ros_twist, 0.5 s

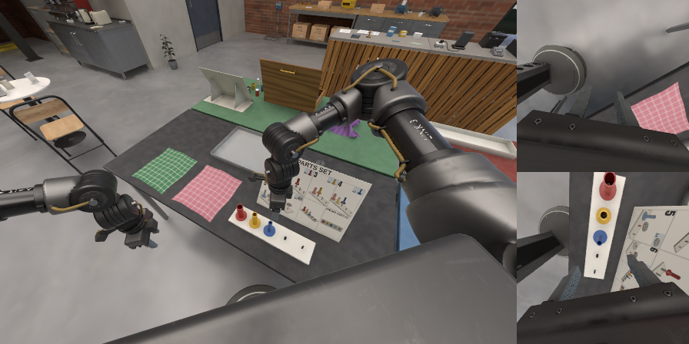R 403 -153 241, 0 0 -100, 94 -34 0, 85. L 420 291 171, 0 0 -100, 100 0 0, 42. Base. Head -14 50. Camera 125 -18 797, 62 -16 -77, -25 -97 0

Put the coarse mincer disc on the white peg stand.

right_twist: {linear: {x: 0.089, y: -0.184, z: 0.095}, angular: {x: -0.01, y: 0.00, z: 0.12}}
right_gripper: {position: 0.085}
left_twist: {linear: {x: 0.000, y: 0.000, z: 0.000}, angular: {x: 0.00, y: 0.00, z: 0.00}}
left_gripper: {position: 0.042}
cmd_vel: {linear: {x: 0.000, y: 0.000}, angular: {z: 0.000}}
head: {pan: 0.00, tilt: 0.00}
